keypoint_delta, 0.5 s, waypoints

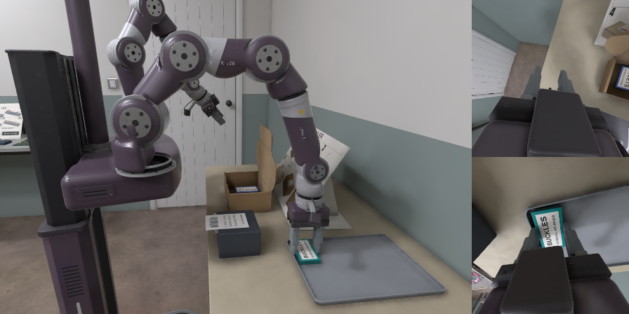R 183 435 607, 0 100 0, 100 0 9, 51. L -68 183 1177, 51 70 50, 25 44 -86, 36. Base. Camera 459, 0 29 96, 100 0 0

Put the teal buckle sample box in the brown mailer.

R495468507508500501489501500 L499500500 B500500500
